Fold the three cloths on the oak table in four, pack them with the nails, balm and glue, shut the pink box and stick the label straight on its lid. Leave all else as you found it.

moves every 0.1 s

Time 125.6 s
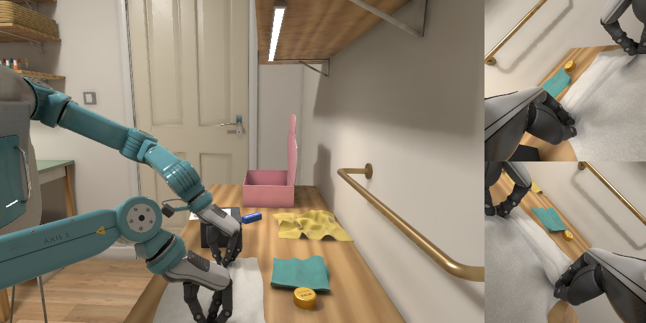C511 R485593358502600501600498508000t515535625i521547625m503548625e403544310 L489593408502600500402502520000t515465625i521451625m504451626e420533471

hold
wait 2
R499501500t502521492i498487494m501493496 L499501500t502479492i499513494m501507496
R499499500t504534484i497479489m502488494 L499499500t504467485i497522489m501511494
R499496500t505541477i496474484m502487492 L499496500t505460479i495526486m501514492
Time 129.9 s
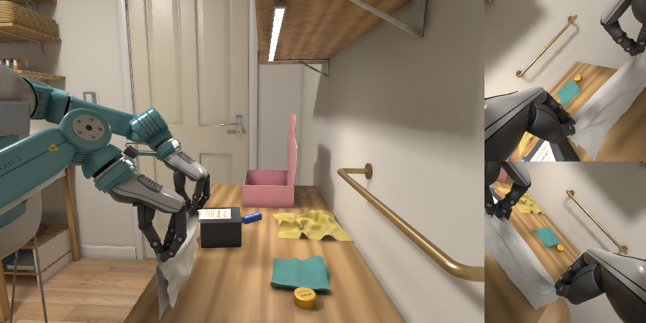C511 R467562361502600500600498508000t513540624i521545624m504546625e403538301 L470562412502600500402502520000t514462624i521452625m504454624e419522486

R482501501 L482501502
R484501501 L484501501
R486501501 L486501501
R489501501 L489501501
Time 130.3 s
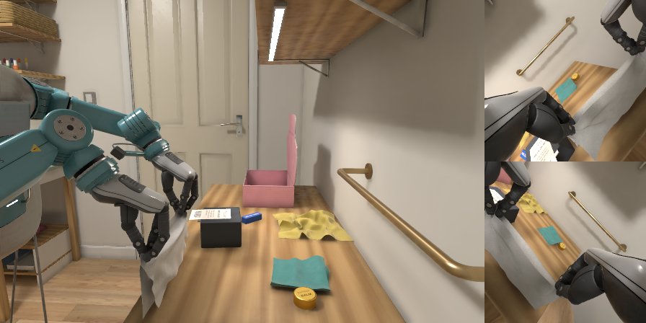C511 R459563362502600500600498508000t513540624i521545624m504546625e401539299 L462563412502600500402502520000t514462624i521452625m504454624e417523488

R492500501 L492500501e500498503
Le501497501
hold
hold
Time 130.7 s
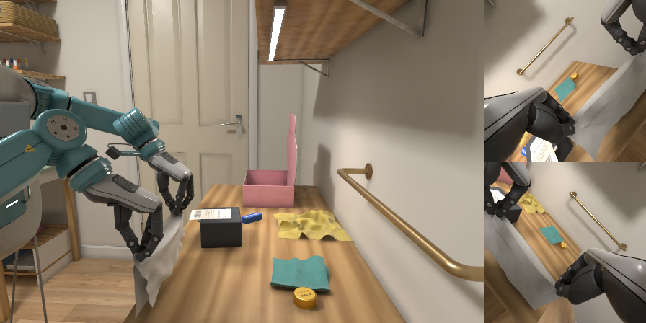C511 R457563362502600500600498508000t513540624i521545624m504546625e400540299 L460562413502600500402502520000t514462624i521452625m504454624e417523489

hold
hold
hold
hold
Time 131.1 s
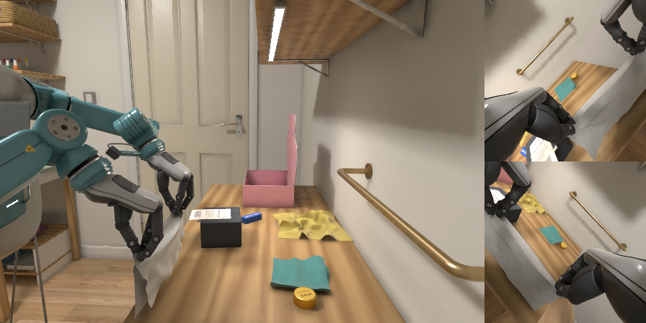C511 R457563362502600500600498508000t513540624i521545624m504546625e400540299 L460563413502600500402502520000t514462624i521452625m504454624e417523489

hold
hold
hold
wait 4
R500501500 L500501500
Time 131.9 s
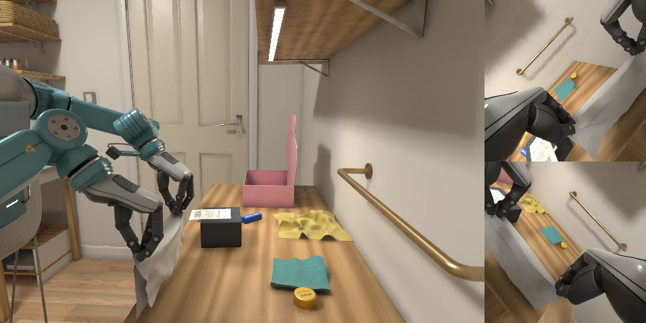C511 R457563362502600500600498508000t513540624i521545624m504546625e400540299 L460563413502600500402502520000t514462624i521452625m504454624e417523489

R500504500 L500504500
R500508500 L500508500
R500512499 L501512500i496527484
R502515499 L502515500
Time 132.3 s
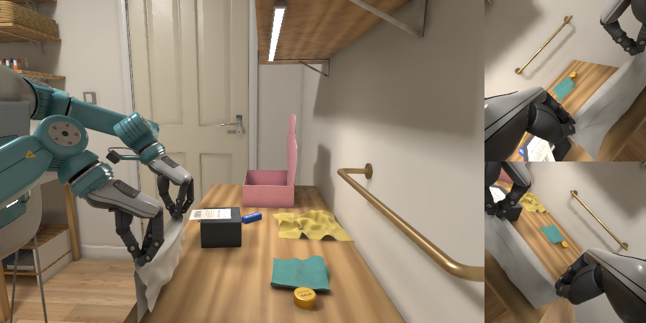C511 R457566362502600500600498508000t513540624i521545624m504546625e399541299 L460566413502600500402502520000t514462624i521452625m504454624e416524489

R507513499 L507513500
R512510499 L512510500
R515509499 L515508499
R515509499 L515509499
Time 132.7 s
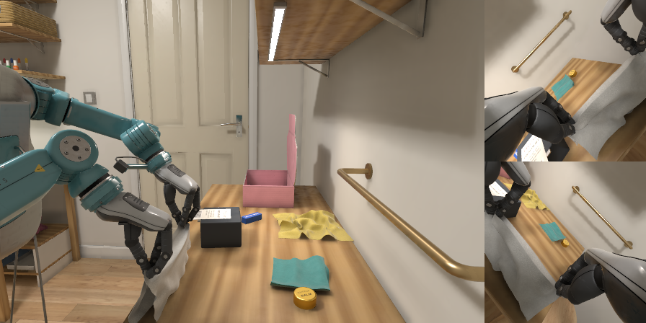C511 R461570362502600500600498508000t513540624i521545624m504546625e399542300 L464570412501600500402501520000t514462624i521452625m504454624e416526488

R514510499 L514510499
R513511500e503499503 L513512500
R512512499 L512512500
R513512499 L512512499
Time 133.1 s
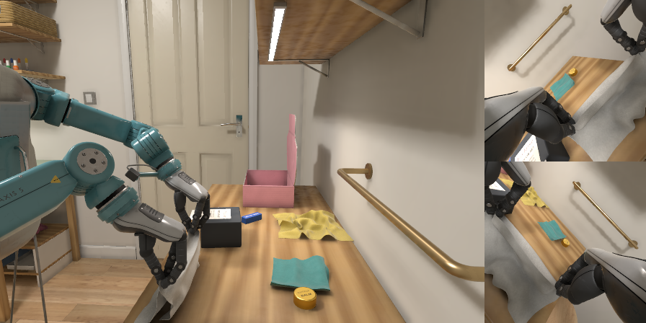C511 R467574362502600500600498508000t513540624i521545624m504546625e400542301 L470574412501600500402501520000t514462624i521452625m504454624e417528485

R513512499 L512512499
R512512499 L513512499
R512511499 L513511500e502500494
R513512499 L513511499e503500494
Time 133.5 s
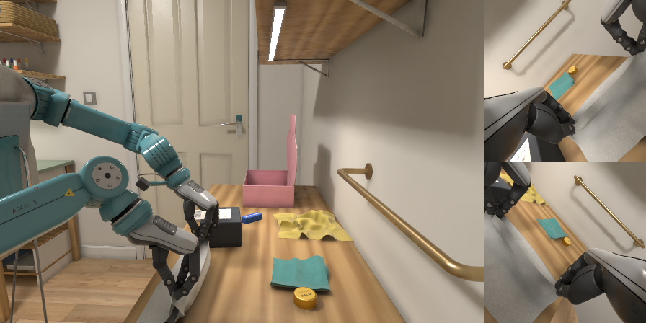C511 R472580361502600500600498508000t513540624i521545624m504546625e401543303 L475580412501600500402501520000t514462624i521452625m504454624e417529483

R513511499 L513511499
R513512499 L513512500
R513511499 L513511500
R513511499 L513511499
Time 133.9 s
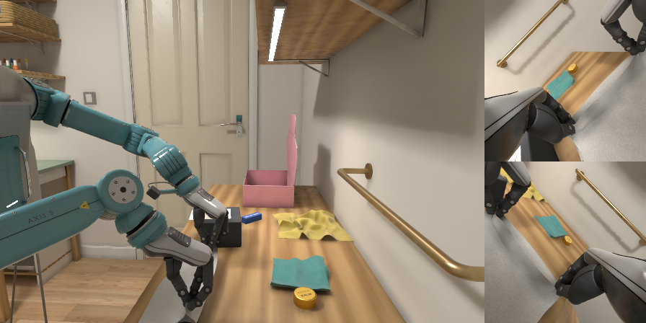C511 R478585361502600500600498508000t513540624i521545624m504546625e402543306 L481585411501600500402501520000t514462624i521452625m504454624e418530479

R513511499 L513512499
R513512499 L512512499
R511511499 L511510500
R509509499 L510509500
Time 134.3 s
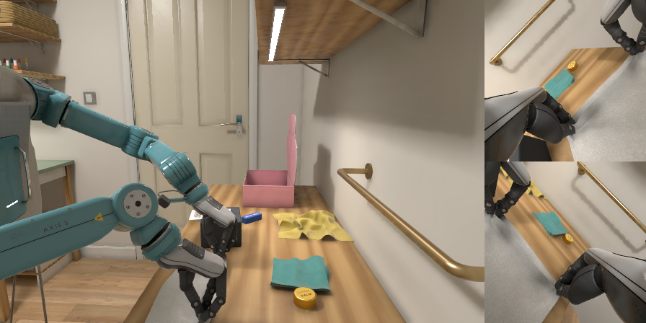C511 R483589361502600500600498508000t513540624i521545624m504546625e403543310 L486589411501600500402501520000t514462624i521452625m504454624e419531476

R508506499 L508507500
R506504499 L505505499
R503502500 L502503500
hold
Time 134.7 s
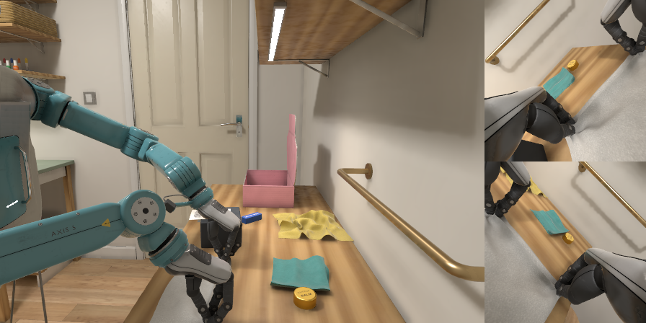C511 R486592360502600500600498508000t513540624i521545624m504546625e404543311 L489592411501600500402501520000t514462624i521452625m504454624e419532473

hold
hold
R501500500t507534482i497480488m501490493 L502500500t505465482i496523487m501510494
R502500500t504517493i499496497m501501498 L503500500t503482492i499507495m501498498
R503499500t502495499i501513501m500513499 L503500499t501503499i500487501m500486501
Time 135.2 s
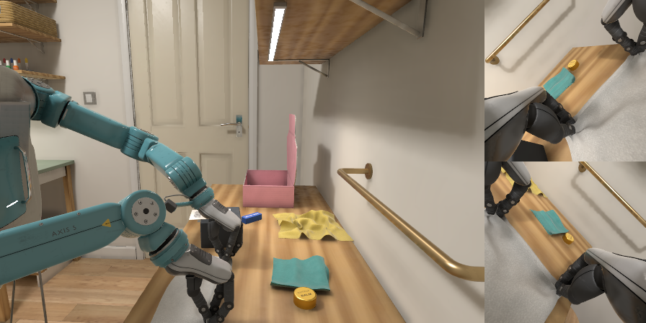C511 R486592360502600500600498508000t513541623i521547624m505549625e404543311 L489592411501600500402501520000t515461624i522451625m505452625e420532473

R504499500t502486501i500515501m499514500 L503500499t500511500i500482501m499482501
R504499500t501483502i499518500m499517501 L503499499t500515502i499483500m499483501
R503500500t500489502i499512501m500510501 L503499499t500510502i499491500m500491500
R502500500t500497500i500505500m500504500 L503499499i499498500m500498500
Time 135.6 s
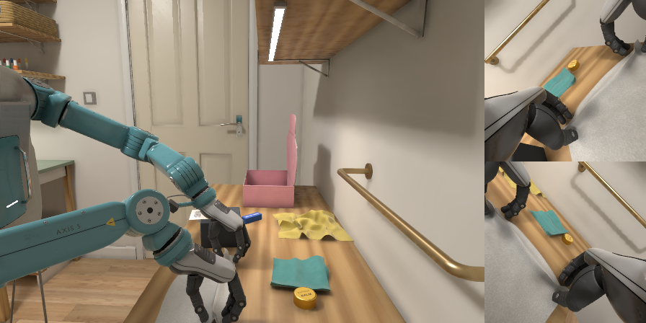C511 R488592360502600500600498508025t515527624i521566625m504567625e405543312 L491592411501600500402501520025t515473625i521433625m504433625e420532472

R502500500 L503499499
R502499501m500499500 L502499500t500499500i500501500
hold
R500500500
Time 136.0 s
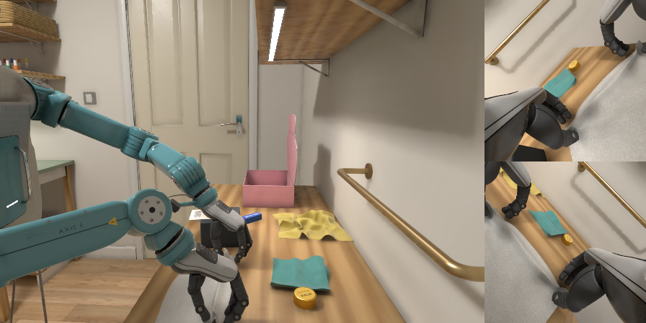C511 R488591361502600500600498508024t515527624i521566625m504567625e406542313 L491591410501600500402501520025t515473625i521433626m504433625e420531472

hold
hold
R500496500 L500496500
R500492500 L500492500
R500487500 L500487500
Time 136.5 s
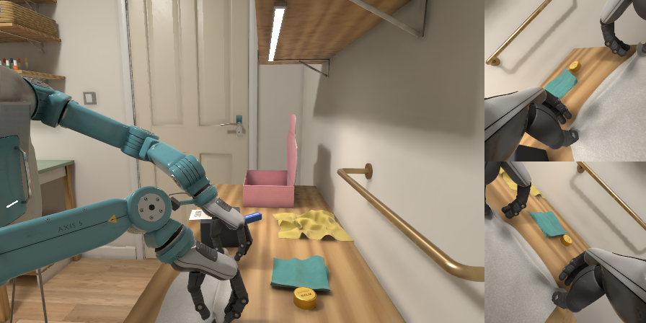C511 R488590361502600500600498508024t515527624i521566625m504566625e406542312 L491590411502600500402502520024t515473625i521433626m504433625e420531472

R500484500 L500484500
R500482501500497500500 L499482500500501500500e503489505
R498482501500494500500 L497483500500503500500
R494484504500492500500 L495484500500505500500
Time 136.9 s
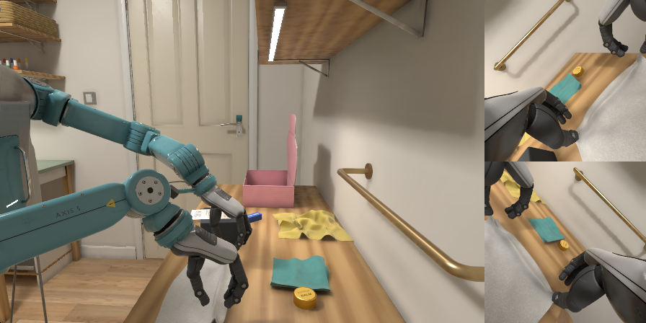C511 R488583361502600501599498512024t515527624i521566625m504566625e407540311 L491583411502600500402502522024t515473625i521433626m504433625e421527474

R491487507500490500500 L491487499500506500500
R491490508500490500500e501494492 L490489499500506500500
R491492507500492501500 L490492499500505500500
R493495506500494501500 L493495500500503501500
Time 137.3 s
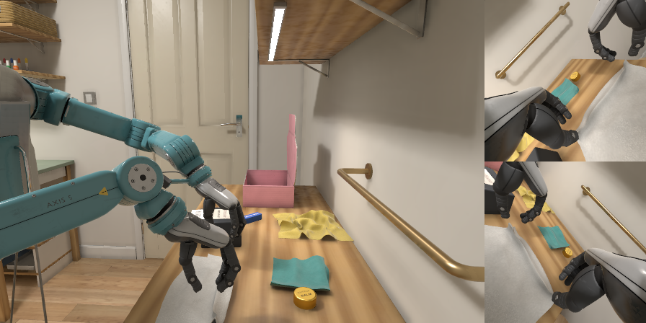C511 R485578363502600501597498524024t515527624i521566625m504566625e407537307 L487578410502600500404502529024t515473625i521433626m504433625e421525478

R495497504500496500500 L495497500500502501500
L497498499
hold
hold
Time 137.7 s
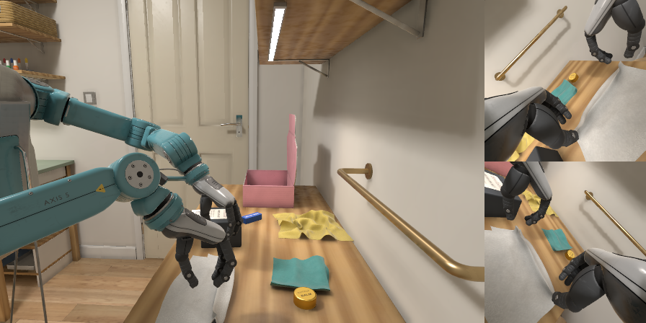C511 R483577365502600501596498528024t515527624i521566625m504566625e407537307 L486577410501600500405502532024t515473625i521433626m504433625e421525479

hold
R499500500 B505500500
B517501498
B531503497
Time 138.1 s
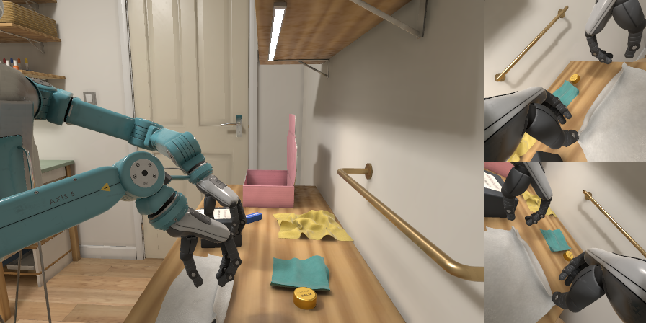C511 R485577365502600501596497528024t515527624i521566625m504566625e409537307 L488577410502600499405502532024t515473625i521433626m504433625e424525479

B540503497
B538503497
B527502497
hold
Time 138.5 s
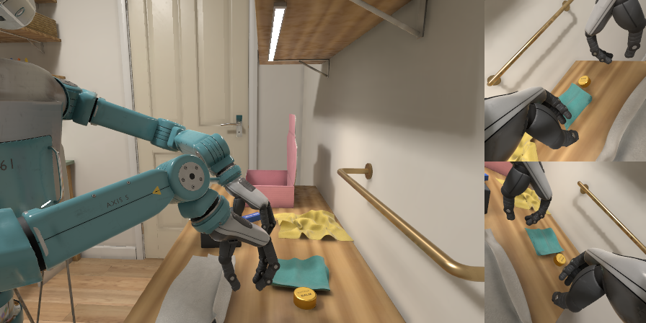C511 R501578363502600501596498527024t515527624i521566625m504566625e424537306 L505578409501600500406501533024t515473625i521433626m504433625e440525478

hold
hold
hold
hold
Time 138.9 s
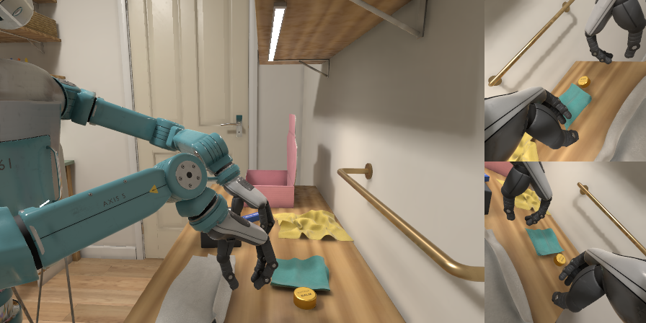C511 R501577363502600501596498527024t515527624i521566625m504566625e424537306 L504577408501600499406501533024t515473625i521433626m504433625e440525478

hold
hold
R496499501500497500500t500495500i500505500m500505500 L496499500500503500500t500503500i500497500m500497500
R491499502499493499500t500489500i500511500m500511500 L491499500501507499500t500509500i500492500m500491500
